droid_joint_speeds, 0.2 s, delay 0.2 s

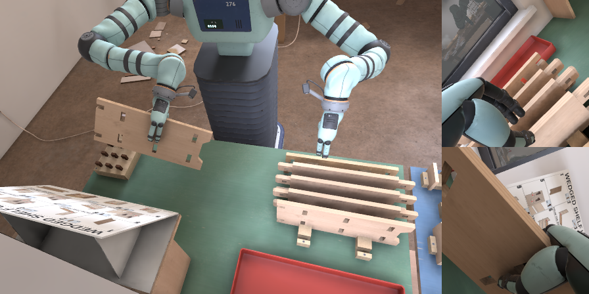R joints 86 46 -74 112 64 -114 107, 559 -107 1048, 38 -36 -85, 93 18 34, 6, tips 13 27 104, 19 45 105, 3 46 105. L joints 29 60 -3 112 84 -102 58, 502 358 1002, 0 0 -100, -100 4 0, 20, tips 13 -23 105, 18 -55 105, 4 -55 105. Torso joints 266. Base. Camera 991 298 1692, -53 -26 -81, -23 96 -15

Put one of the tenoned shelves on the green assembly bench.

[-0.10, 0.25, -0.37, 0.14, -1.02, 0.51, -0.53, 1.00, 0.000, 0.000, 0.000, 0.000, 0.000, 0.000, 0.000, 0.000, 0.000, 0.00, 0.00, 0.00, 0.00, 0.00, 0.00, 0.00, 0.76, 0.000, 0.000, 0.000, 0.000, 0.000, 0.000, 0.000, 0.000, 0.000, 0.000, 0.000, 0.000, 0.00]
